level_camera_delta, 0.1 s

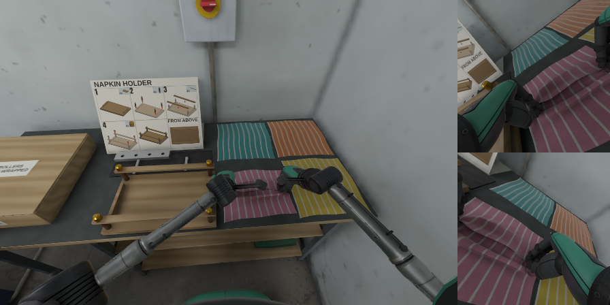R 199 578 370, -13 99 -2, -7 1 100, 0, tips 18 40 123, 25 50 126, 5 47 124, -10 43 56, -22 42 51. L 11 577 349, 10 99 2, 7 1 -100, 0, tips 16 -41 122, 25 -44 124, 8 -52 124, -10 -42 56, -22 -42 51. Base. Head -4 44. Camera 593, 0 73 69, 100 0 0

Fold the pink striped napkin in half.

R500491499500500500501t501525488i494485493m500491495r500500500l500500500 L500492500500500500500t502484494i495507497m498508496r500498499l501501500 B500500500
